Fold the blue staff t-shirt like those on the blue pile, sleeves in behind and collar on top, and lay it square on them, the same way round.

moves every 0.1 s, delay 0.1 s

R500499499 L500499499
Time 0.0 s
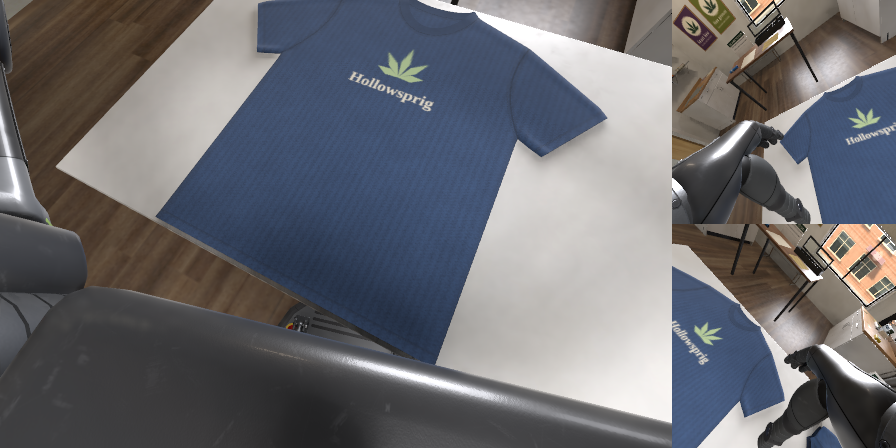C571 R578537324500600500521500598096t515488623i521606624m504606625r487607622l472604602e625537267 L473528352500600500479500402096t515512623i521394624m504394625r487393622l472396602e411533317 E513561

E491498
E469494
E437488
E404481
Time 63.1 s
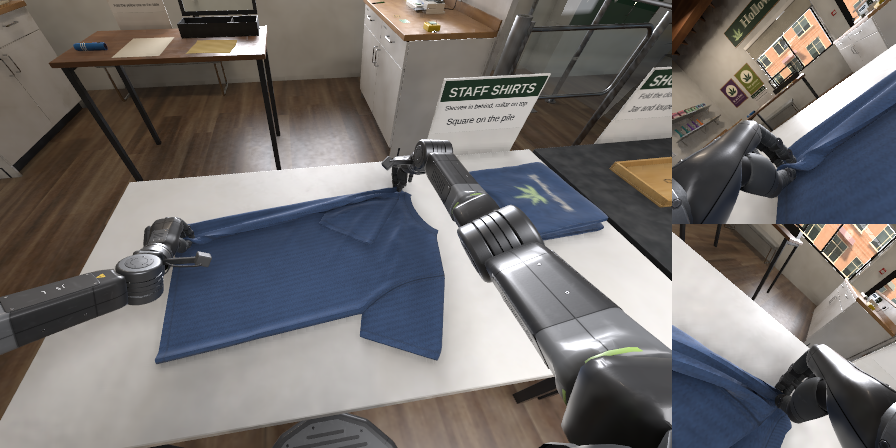C548 R550637420499600505479495598003t512537623i519554626m503556626r486559623l470559611e566580317 L408635362488587549521550416003t516462623i524446626m504442625r486442622l470439611e378570260 E491546

Rt502481501i501519499m501516500r502508498 Lt499519501i498482499m500486500r501487499l501492499
Rt500492500i500507499m501506499r501505499l501508499 Lt500507500i498493499m500494500l501494499
Rt500499500i500501500m500500499 Li499498500l501496499
Rm500499500
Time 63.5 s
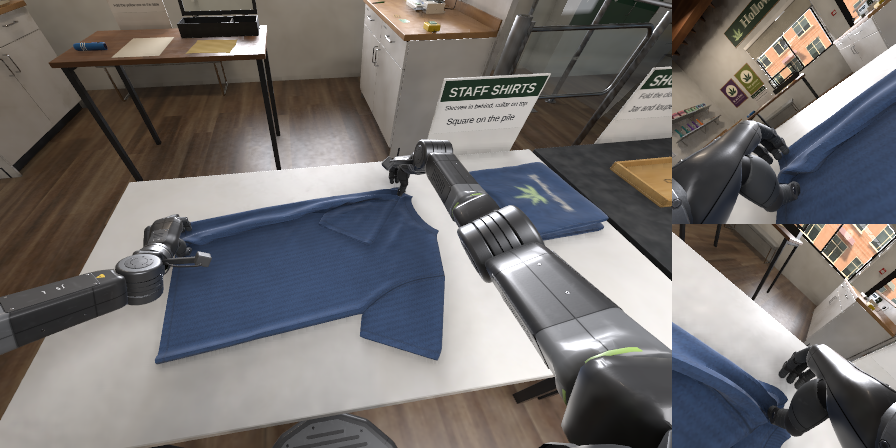C548 R550637420499600505479495598042t515518624i521575625m504575625r488573622l472575610e566580317 L408635362488587549521550416041t515481624i521425625m504425625r487426621l472425610e378570260 E491546

hold
Li500501500
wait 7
R500498497
hold
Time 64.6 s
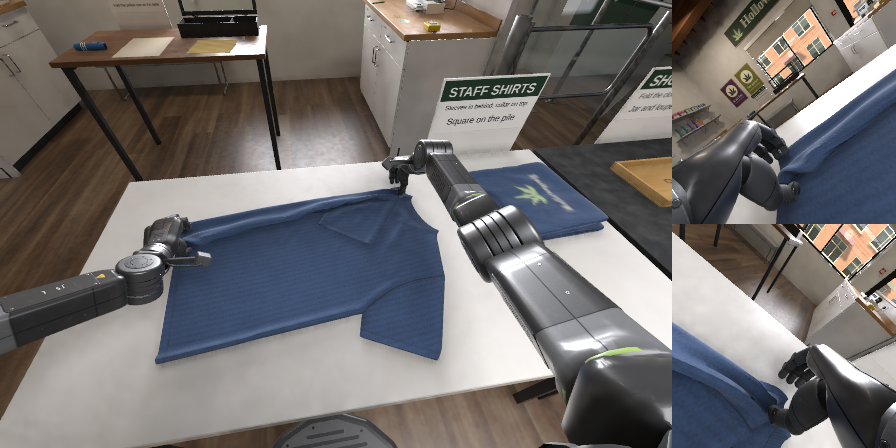C548 R550637420499600505479495598040t515519624i521574625m504575625r488575622l473577609e566580317 L408635362488587549521550416041t515481624i521426625m504425625r487425621l472423609e378570260 E491546

hold
hold
R499497503503500501500 L500495498499501500500
R499495507506500502500 L501490496497501499500
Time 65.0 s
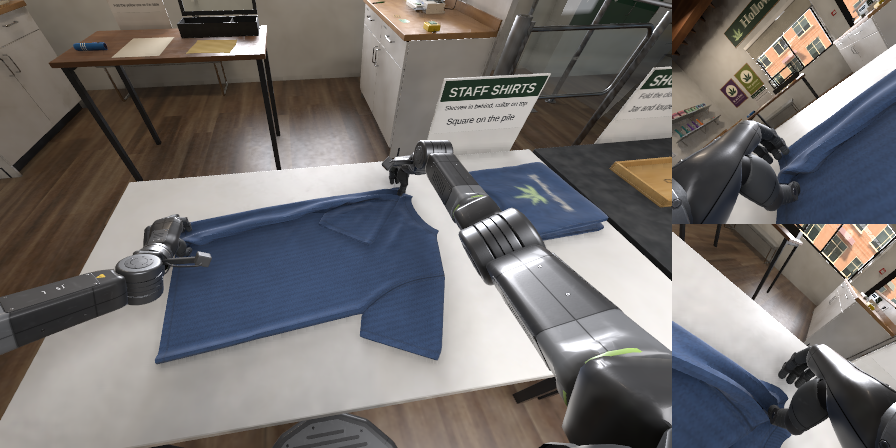C548 R550637420499600506479494598040t515519624i521574625m504574625r488575622l473577609e566581316 L408635362488587548521550416041t515481624i521426625m504425625r487425621l472423609e378570260 E491546

R500493507508500502500 L501485493495501499500
R501490505508500501500 L501482491494502499500e493480496
R502485502 L502479490493503499500
R503481500 L502478490493502499500
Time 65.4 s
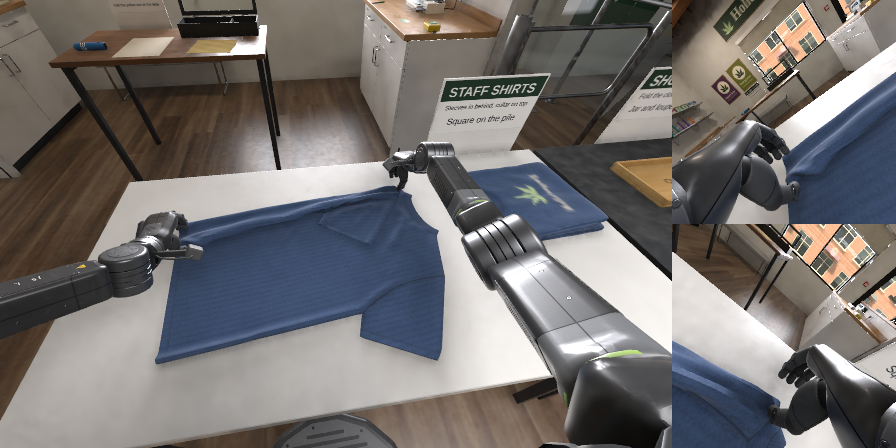C548 R549634423497599516479483596040t515519624i521574625m504574625r488575622l473577609e568583315 L408629359491590542519543412041t515481624i521426625m504425625r487425621l472423609e375565258 E491546

R504476498 L503478489492502499500
R504472495 L503479487492503499500
R505471493 L504479487493503498500
R505472492 L503481488494502499500
